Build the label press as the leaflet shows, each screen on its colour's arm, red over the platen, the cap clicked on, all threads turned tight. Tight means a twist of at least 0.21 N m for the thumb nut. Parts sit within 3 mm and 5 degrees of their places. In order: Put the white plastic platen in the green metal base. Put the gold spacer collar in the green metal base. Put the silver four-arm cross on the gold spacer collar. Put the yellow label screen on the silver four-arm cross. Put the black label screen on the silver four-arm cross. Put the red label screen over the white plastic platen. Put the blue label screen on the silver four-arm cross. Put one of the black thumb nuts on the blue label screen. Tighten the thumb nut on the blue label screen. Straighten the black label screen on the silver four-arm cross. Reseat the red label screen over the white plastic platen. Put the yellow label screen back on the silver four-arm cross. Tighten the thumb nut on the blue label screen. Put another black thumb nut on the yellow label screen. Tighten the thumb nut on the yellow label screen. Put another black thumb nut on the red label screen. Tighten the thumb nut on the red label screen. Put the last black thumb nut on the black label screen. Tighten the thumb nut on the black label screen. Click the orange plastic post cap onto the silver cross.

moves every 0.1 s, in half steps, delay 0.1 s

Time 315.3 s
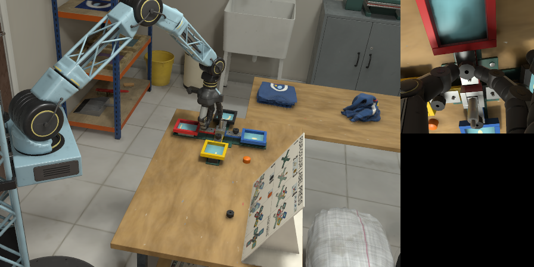C532 R523766705499600497539504592020t500476675i530594676m500520677r470595676e457623648

Rt500515495m500479492
R496498501500496500500t500507498m500490497
R494498502500494500500t500499500m500500501
R496500501500492500500m500501500
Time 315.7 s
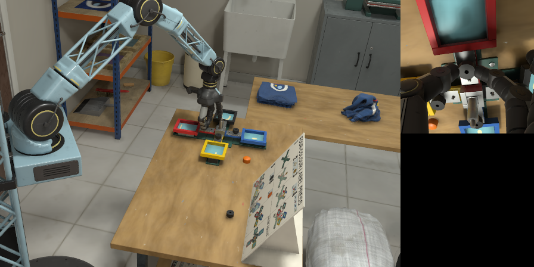C532 R523766705499600497538503593021t500476676i530594676m500520677r470595676e457623648

R497500500498488501500
R499500498498480501500t500500499m500500499
R499500498500468500500t500499499m500501499
R499498498500444500500t500496499m500503499
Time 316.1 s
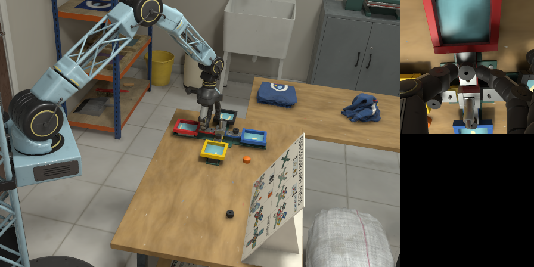C532 R522766705499600496527504596025t500474676i530594676m500522678r470595676e457623648

R499494498500416500500t500496500
R500492497500402500500m500502500
R499494498500398500500t500499501i500513494m500502501r500513494
R499496498500398500500i500517491m500502501r500520489
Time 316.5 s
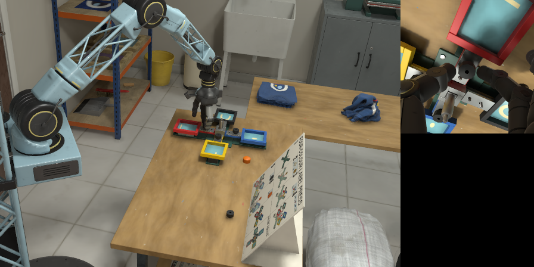C532 R522764705502600497468504595031t500470675i530595676m500525677r470595676e460622642

R500500500498398501500i500517490m500502501r500519489
R500500497498398501500i500516489r500514490
R500500497500398500500i500514489r500510492
R500500497501400502500i500510492r500508493
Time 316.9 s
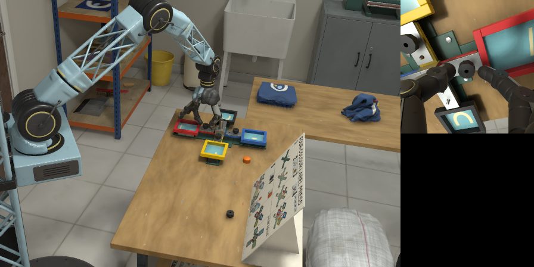C532 R522764705503600498412504547033t500470676i530616664m500527678r470617663e466623634

R500500500501402502500i500506495r500506495
R502504499500404500500
R500504497500406500500
R500502497500424500500
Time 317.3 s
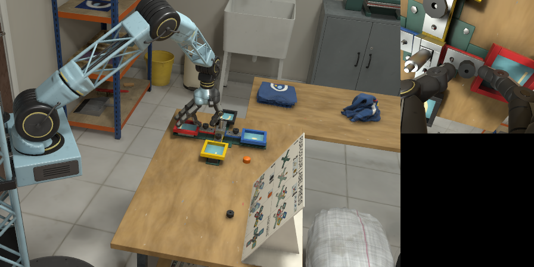C532 R522765705504600501403504477033t500470676i530625657m500527678r470625657e473625625

R502500499500460500500
hold
R498500501
hold
